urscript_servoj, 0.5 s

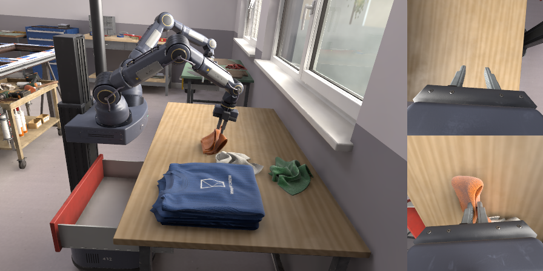R joints -8 59 2 68 -21 70 -67, 551 -117 893, -20 0 -98, 98 -3 -20, 10. L joints 23 32 -4 72 6 78 -120, 494 377 1016, -1 -42 -91, -100 2 0, 44. Torso joints 543. Base. Camera 425 -1348 1421, 4 91 -41, 100 -1 7
servoj([-0.1369, 1.0233, 0.0402, 1.1879, -0.3594, 1.2154, -1.1694]) # right
rq_move(233) # right
servoj([0.4084, 0.5558, -0.0683, 1.2641, 0.1123, 1.3680, -2.0872]) # left
rq_move(154) # left
set_torso([0.543])
set_base([0.000, 0.000, 0.0000])

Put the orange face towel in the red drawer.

servoj([-0.1804, 0.8376, 0.0324, 1.3536, -0.3544, 1.2053, -1.0796]) # right
rq_move(242) # right
